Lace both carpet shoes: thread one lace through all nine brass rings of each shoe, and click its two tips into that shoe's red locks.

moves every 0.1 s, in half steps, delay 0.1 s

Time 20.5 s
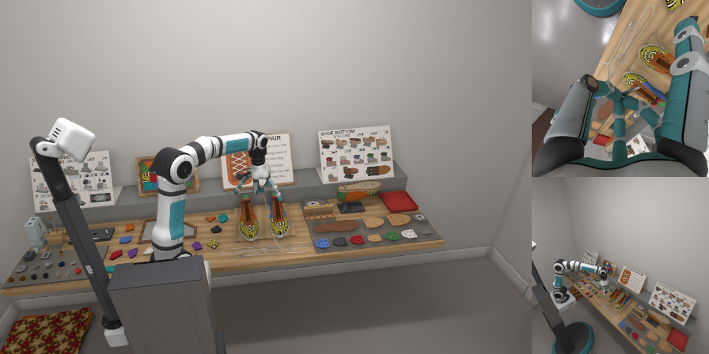C532 R488713560500600500531500595000t500490634i600467639m507508633r496502634l400467639e427632481

R500452497e499458498
R499456498e500458500
R500460500e501458502
R500460500e501458502
R500456497e500458500
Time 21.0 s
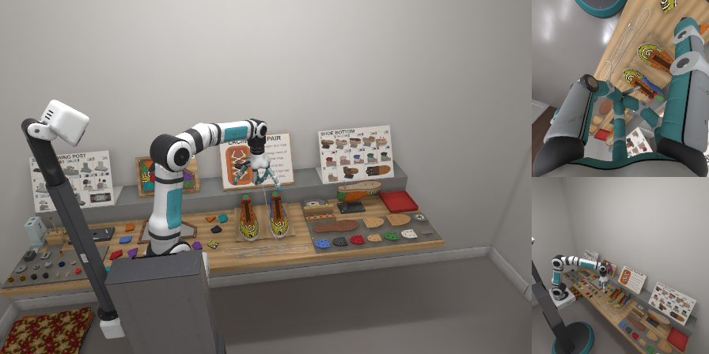C532 R488702560500600500531500595000t500490634i600467639m507508633r496502634l400467639e427621481

R500456497e499458498
R500458497e500458500
R499456498e500458500
R499456498e500458500
R499458498e500458500
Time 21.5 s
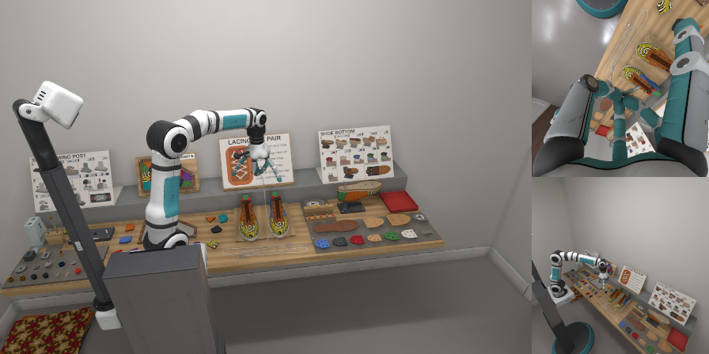C532 R488690560500600500531500595000t500490634i600467639m507508633r496502634l400467639e427610481

R500456497e500458500
R500458497e500458500
R500458497e500458500
R499458498e500458500
R500456500e500458500
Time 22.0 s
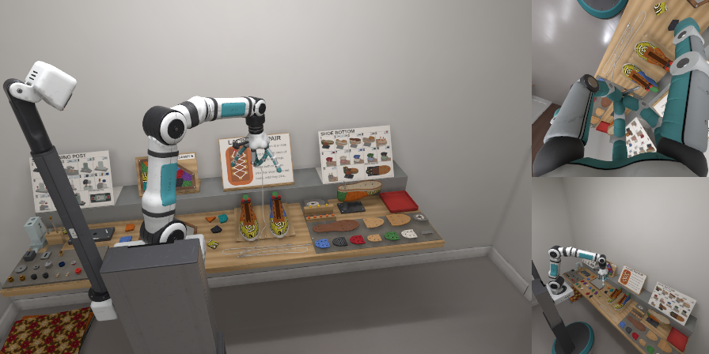C532 R488680560500600500531500595000t500490634i600467639m507508633r496502634l400467639e427600481

R500456500e500458500
R500462497e500458500
R500470497e501458502
R500482497e501472502
R499492498
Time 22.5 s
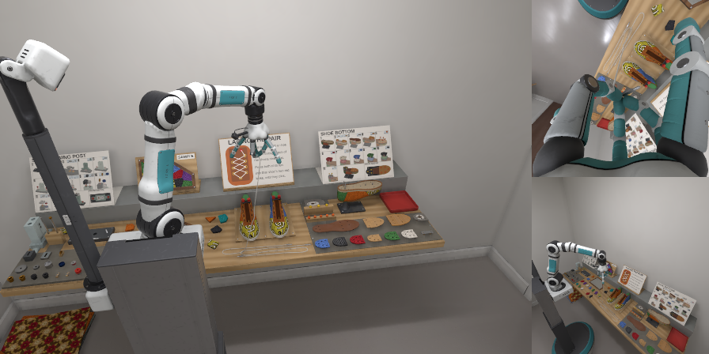C532 R488670560500600500531500595000t500490634i600467639m507508633r496502634l400467639e427588481

hold
hold
hold
hold
hold
